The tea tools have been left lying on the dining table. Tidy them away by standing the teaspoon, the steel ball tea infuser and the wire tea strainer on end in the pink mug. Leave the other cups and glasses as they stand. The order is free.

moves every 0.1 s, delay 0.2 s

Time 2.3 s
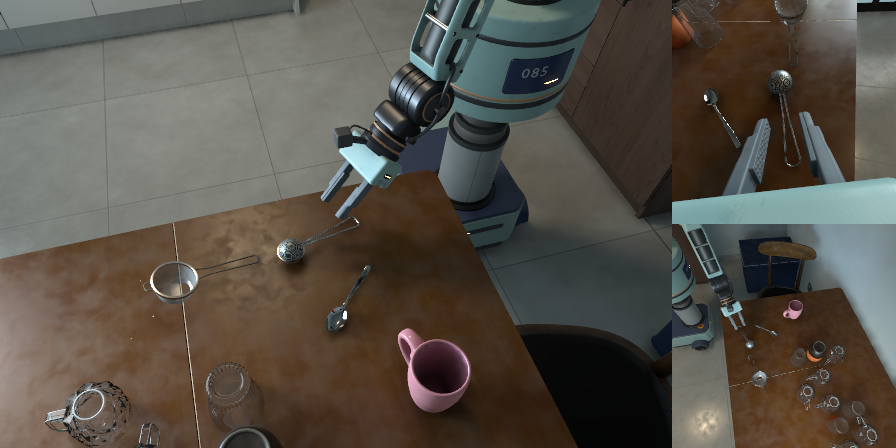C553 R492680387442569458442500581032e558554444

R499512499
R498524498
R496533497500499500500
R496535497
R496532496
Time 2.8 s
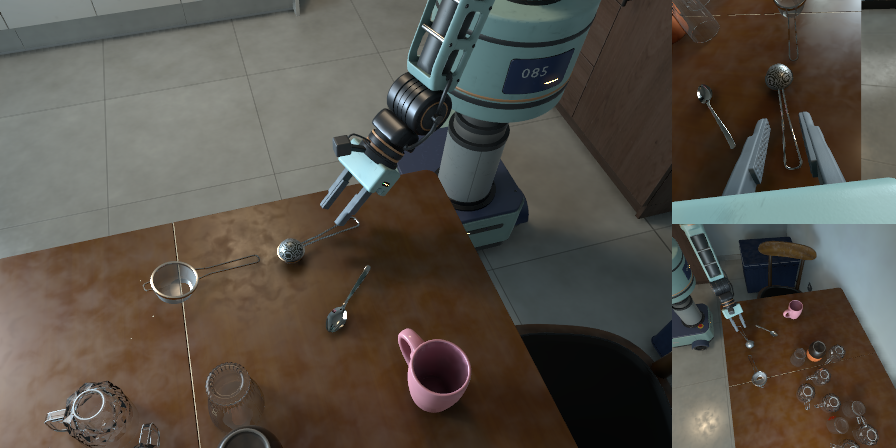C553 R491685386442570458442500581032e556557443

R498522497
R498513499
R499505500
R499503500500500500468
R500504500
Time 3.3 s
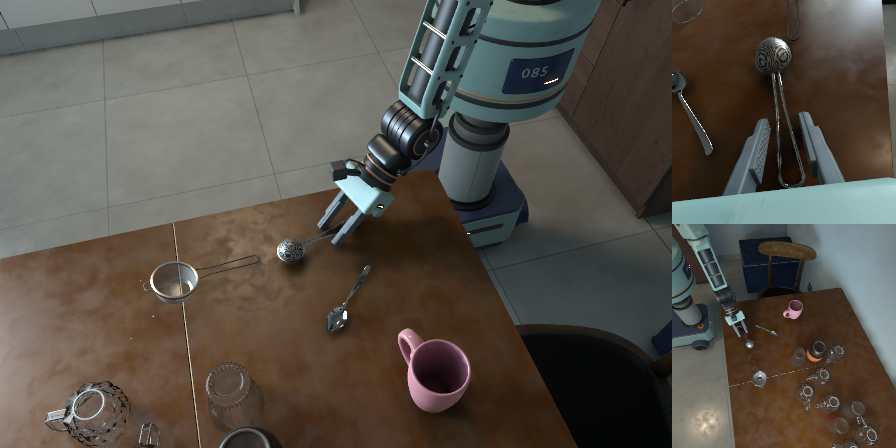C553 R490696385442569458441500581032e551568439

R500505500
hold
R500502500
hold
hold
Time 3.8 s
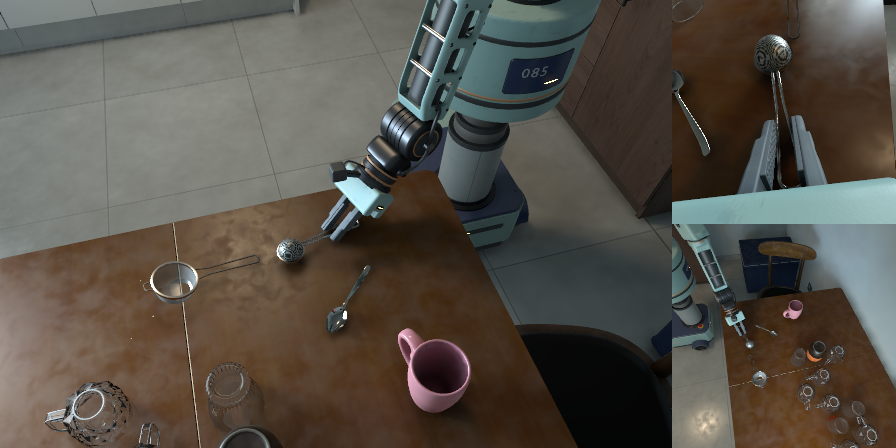C553 R490697385442569458441500581016e551568439

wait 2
R501498499498502497500
R503493497495504493500
R506484492489508485500
R509473486484512479500e465475537
R514464476481515473500e461473545
R518458468480517470500e469474542
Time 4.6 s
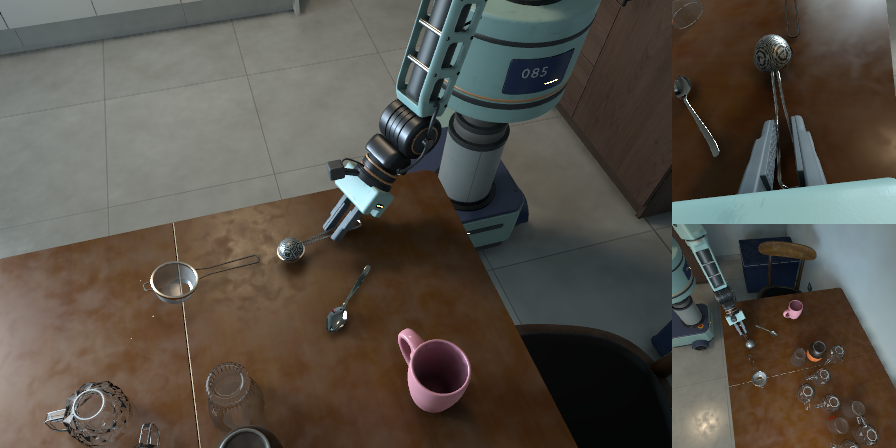C553 R491695384445571456445509583016e548566442

R523454459481518468500
R526454455482518468500
R528455451485518469500
R527457449487518469500
R529458446489518470500
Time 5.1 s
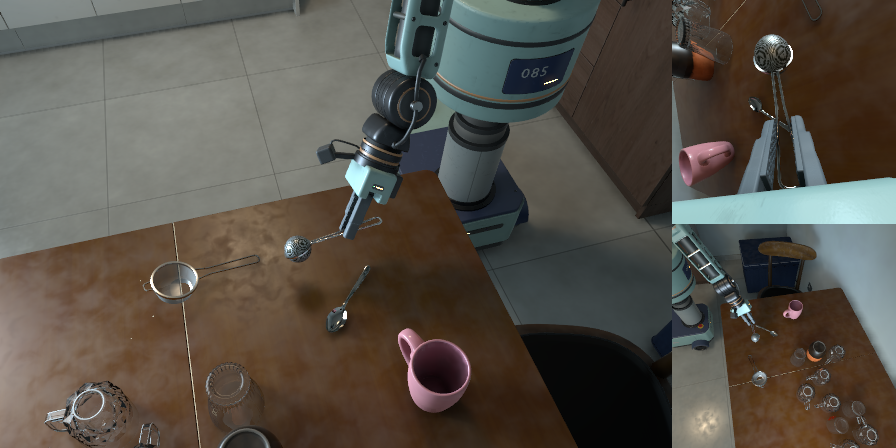C553 R501676368469579446487552584016e540553456

R530460445491517470500e551499469
R531461445492517470500
R531462446494518468500
R532465445495519466500
R532468445497519465500
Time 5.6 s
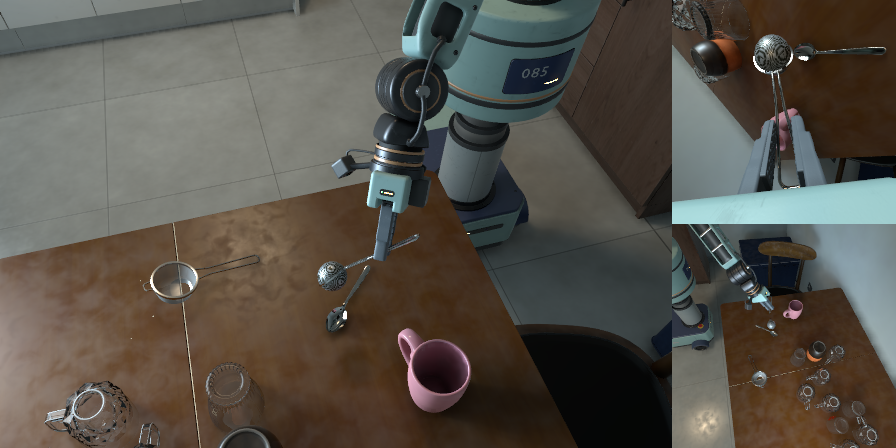C553 R513660347489580441532559574016e557552446

R530473448499520464500
R528478451501520463500
R526485457502518465500
R521492465502515469500
R514498476502511478500
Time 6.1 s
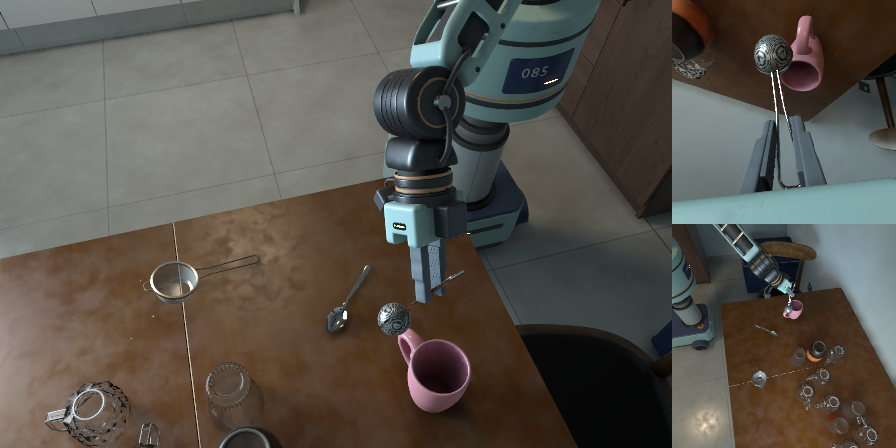C553 R528646321517577439580525554016e564568433

R509501484501507486500
R505501492501504493500
R502500496500502497500
hold
R500499500
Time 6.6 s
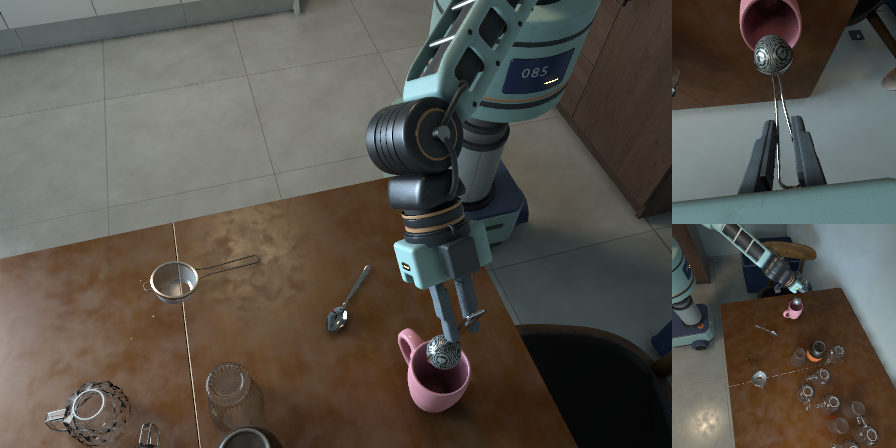C553 R534645312529573438590500543016e561579430

hold
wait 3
R500506500
R500515500
R500529500e494513498
R500539500
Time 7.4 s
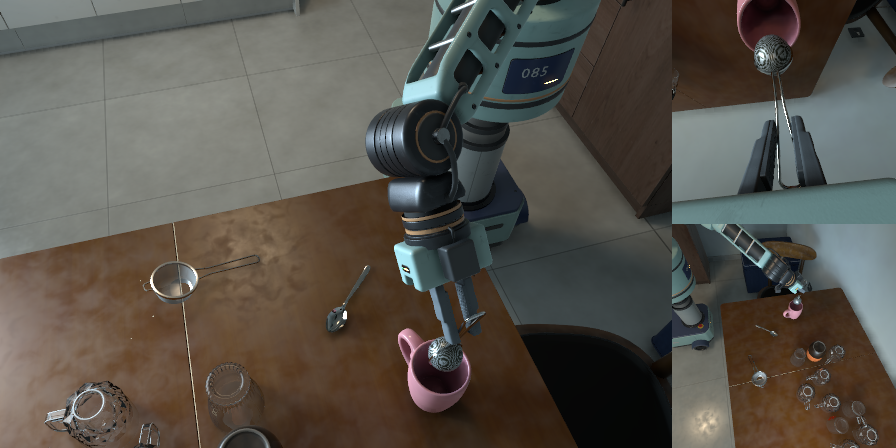C553 R534646312529573438590500543016e560580430

R500544500
R501543500
R501538500
R500530500
R500520500
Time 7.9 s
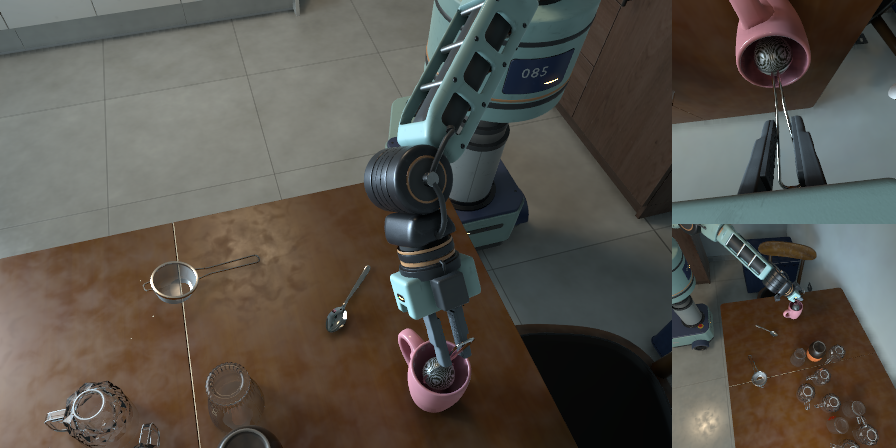C553 R534662312529573438590500543016e558587428

R500512501
R500505501
R500502501500500500514
R500502500
hold
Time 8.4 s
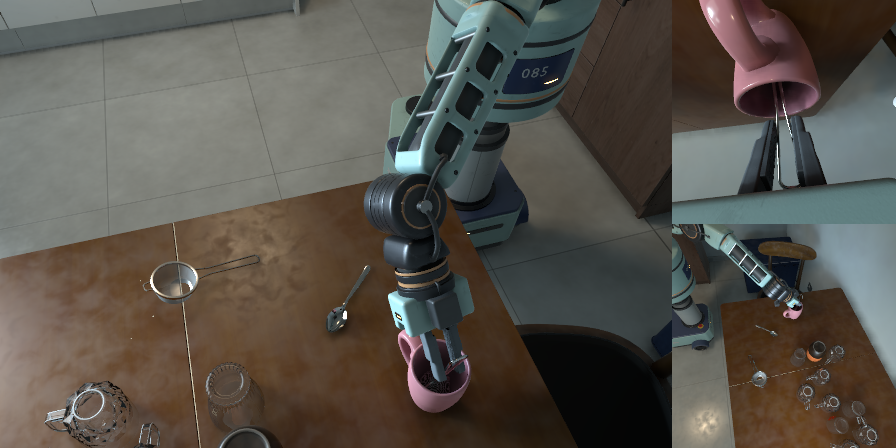C553 R534671312529573438590500543016e558593427

hold
hold
hold
R500500500
hold
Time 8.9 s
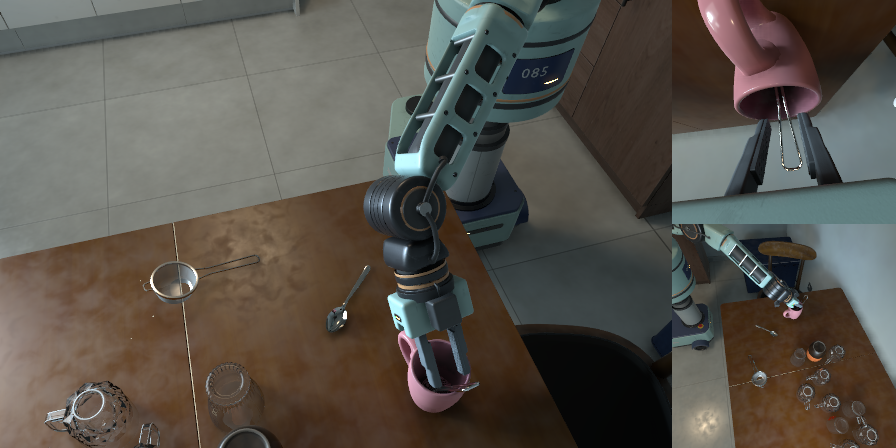C553 R534672312529573438590500543030e558594427

hold
R499496503
R498493506
R495487511500498502500
R493485515499496506500
R491484518497491512500
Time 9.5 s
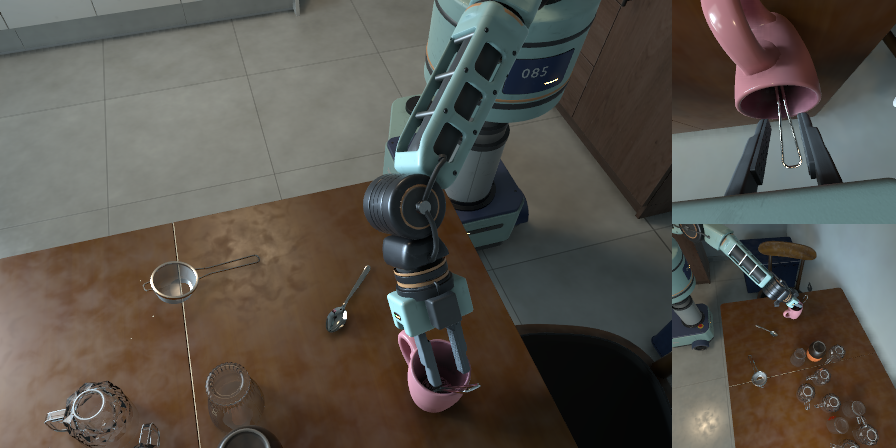C553 R534671313529573438590500543030e558590428

R490486519496486519500
R489491520495480525500e501469510
R488495521495477529500e501471510
R487499523496475530500e499473512
R486502525497475531493
